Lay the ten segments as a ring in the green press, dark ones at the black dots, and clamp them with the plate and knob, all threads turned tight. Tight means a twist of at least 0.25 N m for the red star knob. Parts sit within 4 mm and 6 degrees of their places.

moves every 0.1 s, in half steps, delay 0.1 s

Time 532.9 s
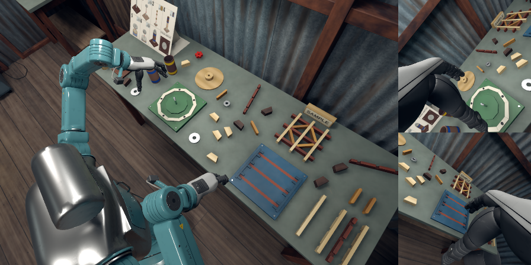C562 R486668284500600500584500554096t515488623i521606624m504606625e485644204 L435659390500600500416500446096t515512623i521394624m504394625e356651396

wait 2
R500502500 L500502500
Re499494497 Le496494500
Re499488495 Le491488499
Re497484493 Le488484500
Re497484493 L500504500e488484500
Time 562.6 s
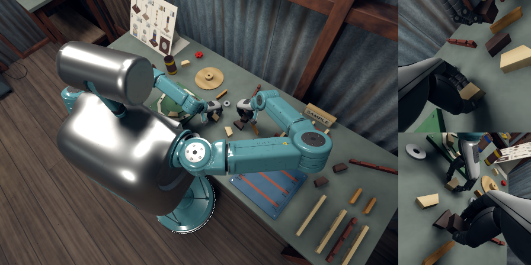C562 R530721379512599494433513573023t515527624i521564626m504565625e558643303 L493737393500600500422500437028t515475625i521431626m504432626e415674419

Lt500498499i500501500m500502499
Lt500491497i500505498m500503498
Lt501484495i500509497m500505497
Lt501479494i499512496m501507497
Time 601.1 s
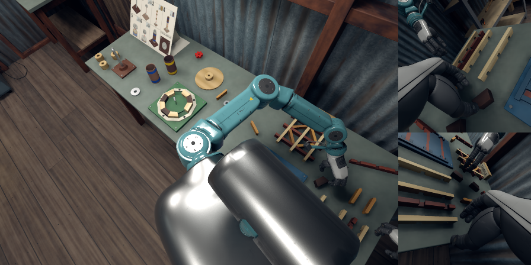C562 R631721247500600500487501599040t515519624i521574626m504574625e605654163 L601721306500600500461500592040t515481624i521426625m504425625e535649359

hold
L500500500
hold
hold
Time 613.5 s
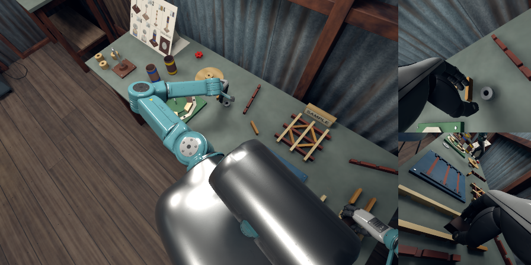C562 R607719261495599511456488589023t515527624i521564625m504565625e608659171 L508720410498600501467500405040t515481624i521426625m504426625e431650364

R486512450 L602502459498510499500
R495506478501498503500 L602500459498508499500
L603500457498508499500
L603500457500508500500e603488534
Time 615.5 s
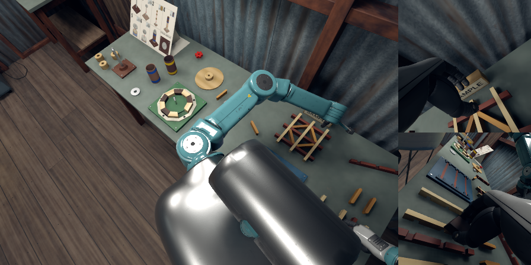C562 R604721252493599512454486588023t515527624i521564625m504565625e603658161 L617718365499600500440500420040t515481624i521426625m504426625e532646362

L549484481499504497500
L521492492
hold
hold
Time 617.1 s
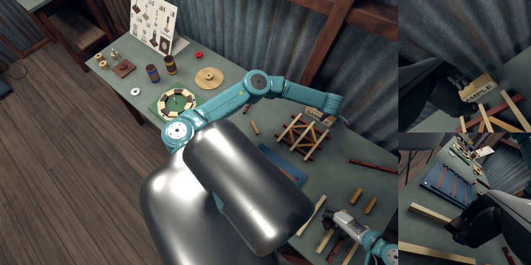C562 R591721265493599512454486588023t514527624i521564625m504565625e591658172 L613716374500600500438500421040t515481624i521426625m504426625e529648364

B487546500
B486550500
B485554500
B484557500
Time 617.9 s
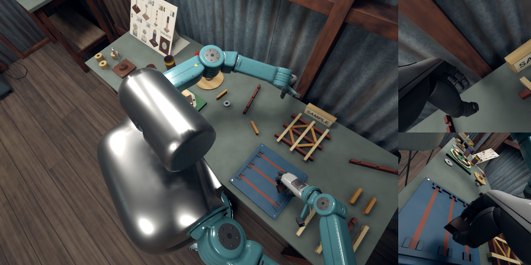C562 R554721300493599512454486587023t514527624i521564625m504565625e556658206 L576716409500600500438500421040t515481624i521426625m504426625e493648397

B482568500
B481569500
B481569500
B481569500
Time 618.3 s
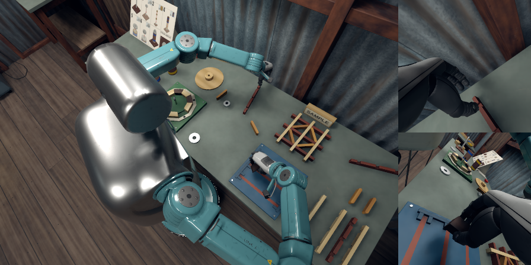C562 R532721322493599512454486587023t514527624i521564625m504565625e533658228 L553716431500600499438500421040t515481624i521426625m504426625e470648419

B481570500
B481569500
B481568500
B482566500
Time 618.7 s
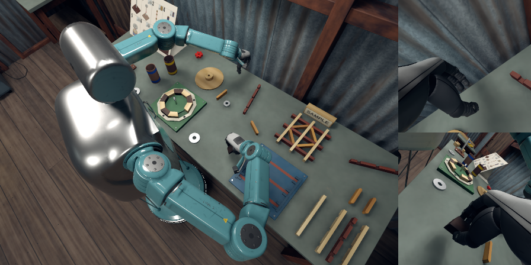C562 R508721344493599512454486587023t514527624i521564625m504565625e510658250 L530716453500600499438500421040t515481624i521426625m504426625e447648441

B482564500
B483562500
B484560500
B484557501
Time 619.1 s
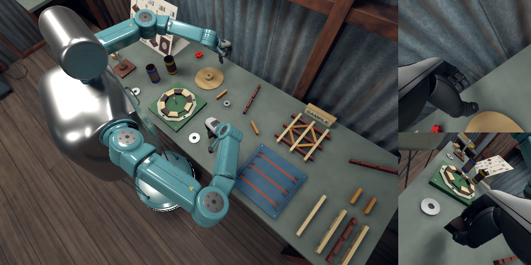C562 R487721364493599512454486587023t514527624i521564625m504565625e488658270 L508716473500600499438500421040t515481624i521426625m504426625e425648462

B485554501
B486550500
R501500498t502517495m501493497 B488546500
B489542500
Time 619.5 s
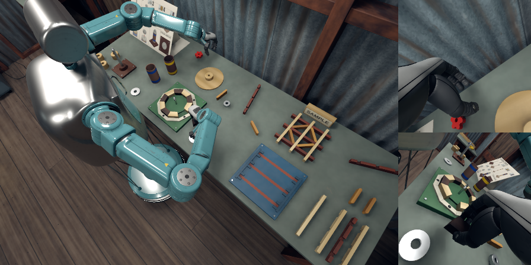C562 R467721383493599512453486587023t515527624i521564625m504565625e466658291 L489716492500600499438500421040t515481624i521426625m504426625e403648483

B490537500
B491532500
B492528500
B493523500
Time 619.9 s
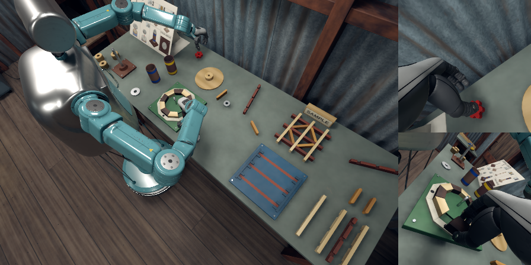C562 R456721393493599512453486587023t515526624i521564625m504564625e455658302 L478716503500600499438500421040t515481624i521426625m504426625e392648493

B495518500
B497513500
B498507500
hold
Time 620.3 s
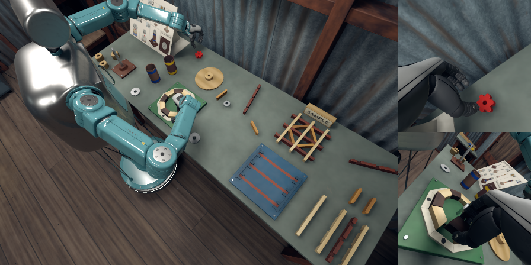C562 R452721398493599512453486587023t515526624i521564625m504564625e451658306 L473716507500600499438500421040t515481624i521426625m504426625e388648497

hold
hold
hold
hold
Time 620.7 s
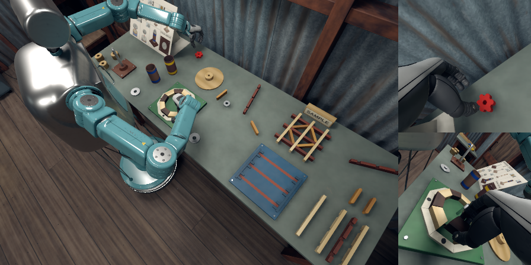C562 R452721397493599512453486587023t515526624i521564625m504564625e451658306 L473716507500600499438500421040t515481624i521426625m504426625e387648498

hold
hold
Lt500504500i500496500m500497500
Lt500509500i500491500m500491500
Lt500511500i500489500m500489500
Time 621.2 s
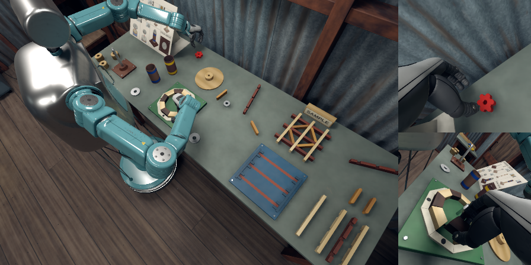C562 R451721397493599512453486587023t515526624i521564625m504564625e450658306 L473716507500600499438500421044t515482624i521424625m504424625e387648498

hold
hold
hold
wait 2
R499504502 L500510500
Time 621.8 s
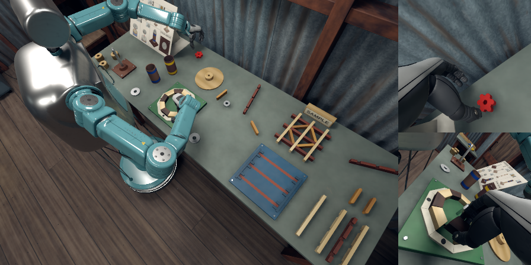C562 R451721397493599512453486587023t515526624i521564625m504564625e450658306 L473716507500600499438500421063t515492624i521414625m504414625e387648498

R496518502504502500500 L501544503
R495530504507502500500 L501574503
R496530502504502500500 L499582502
R496524502 L501572503
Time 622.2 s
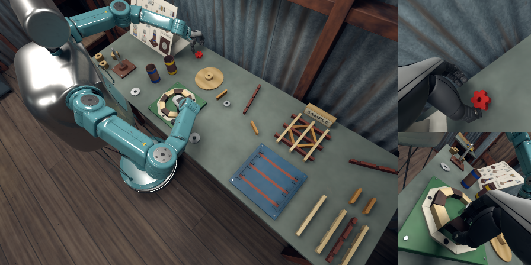C562 R451725398493599515454483587023t515526624i521564625m504564625e450659306 L473726507500600499438499421063t515492624i521414625m504414625e388653496

R496520507 L500558500
R495520509 L500542500
R497518505 L500522500
R500514500
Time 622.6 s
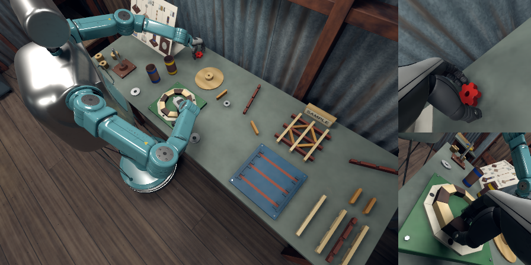C562 R450730399493599515455483587023t515526624i521564625m504564625e450662308 L473738507500600499438500421063t515492624i521414625m504414625e389662491

R501510498497500498500 L500500500
R500510500491500495500
R497510505483500490500
R496510507480500490500
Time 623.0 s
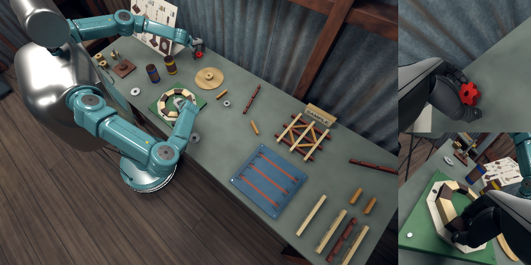C562 R450732399495599511454488588023t515527624i521564625m504565625e451662309 L473738508500600499438500421063t515492624i521414625m504414625e389662490

R498504503487500494500
hold
R500502500
hold
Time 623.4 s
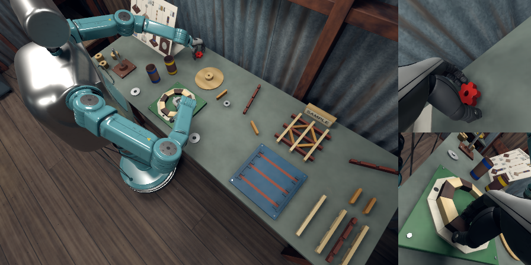C562 R450733400499600503454497589023t515526624i521564625m504564625e453662312 L473738508500600499438500421063t515492624i521414625m504414625e389662490

Rt501512498i500493498m500496499 Lt500495500i500504500m500504500
Rt500503500i500498500m500499500 Lt500494500i500506500m500505500
Rt500499500i500501500m500501500 Lm500505500
Rt500499500i500501500m500501500 Lt500496500i500505500m500505500
Rt500498500i500502500m500502500 Lt500496500i500505500m500505500
Rt500497500i500502500m500502500 Lt500496500i500505500m500505500
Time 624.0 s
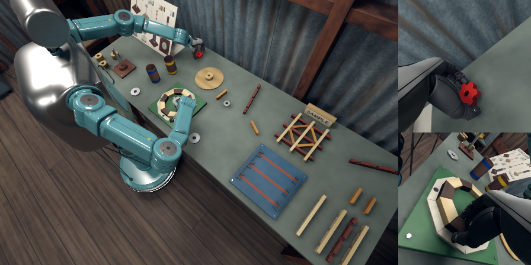C562 R450733400499600503454497589026t515525624i521566625m504566625e453662312 L473738508500600499438500421051t515486624i521421625m504420625e389662490

Rt500492500i500507500m500507500 Lt500496500i500505500m500505500
Rt500491500i500507500 Lt500501500i500499500m500505500
Rt500491500 Li500499500m500505500
Rt500493500 Lm500505500
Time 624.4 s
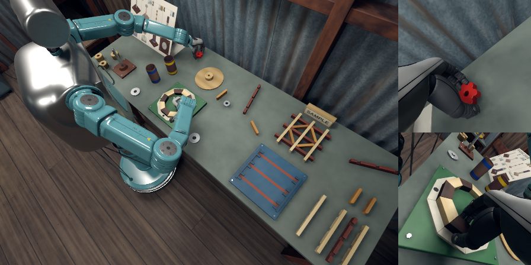C562 R450733400499600503454497589036t515521624i521572626m504572626e453662312 L473738508500600499438500421045t515485625i521424625m504426625e389662490

Lt500494500i500503500m500500499
Rt500496501 Lt501487498i500508499m500501499
Rt500501501 Lt501481497i500512498m500503499
Rt500501501 Lt502482497i499513498m500504499
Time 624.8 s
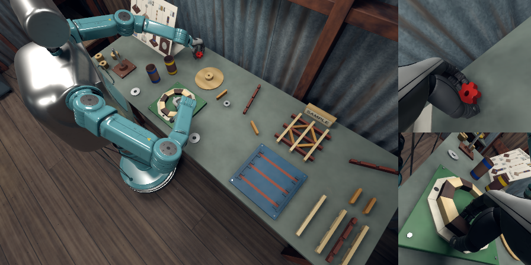C562 R450733400499600503454497589044t515514624i521574626m504574626e453662312 L473738508500600499438500421042t515483625i521423625m504429625e389662490

Rt500506499i500497499m500499499 Lt502482497i499515498m500506499
Rt500504500i500501500m500501500 Li499516497
R500492500t500504500i500501500m500501500 L500492500
R499464502t500504500 L500468500t502481496i499515497e498472515
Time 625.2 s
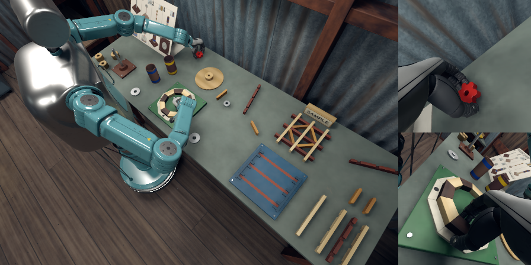C562 R450733400499600503454497589041t515517624i521573625m504573625e453662312 L473738508500600500438500421040t515482624i521424626m504430625e389662490

R501436505500502500500t500502500 L500438500
R512418519500508500500 L500414500
R522420537500516500500e516472517 L494404494500502500500
R536442559499526502500t500499500e526482539 L481404481500508500500
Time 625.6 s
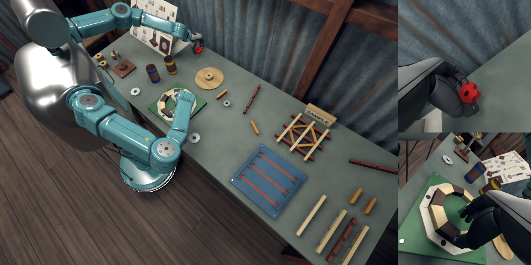C562 R451721401500600503456497590040t515520625i521575625m504574625e454658311 L473726507501600500439500421040t515482624i521424626m504431625e388654495

R548468576499534502500e530492558 L464416467499516502500
R551486582499538502500e529500564 L447442449499522502500
R551496582500538500500e525508571 L435462437500528500500
R551500582498538499500e522508572 L429474429500530500500
